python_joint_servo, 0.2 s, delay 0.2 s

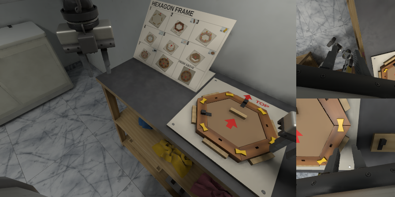R joints 87 75 -97 125 -96 82 -114, 344 -297 74, 0 1 -100, -28 -96 -1, 29. L joints 111 57 -98 114 -75 95 -93, 390 230 211, 0 0 -100, 50 -87 0, 38. Torso joints 416. Base. Camera 116 19 447, 65 16 -75, 25 -97 0
right.servo_j([1.521, 1.310, -1.692, 2.177, -1.674, 1.435, -1.984])
right.gripper.move(0.029)
left.servo_j([1.940, 0.994, -1.702, 1.995, -1.316, 1.651, -1.620])
left.gripper.move(0.038)
torso.move(0.416)
base.move(0.000, 0.000, 0.000)

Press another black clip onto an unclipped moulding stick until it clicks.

right.servo_j([1.484, 1.650, -1.675, 2.210, -1.677, 1.417, -2.176])
left.servo_j([1.940, 0.993, -1.703, 1.995, -1.316, 1.651, -1.619])
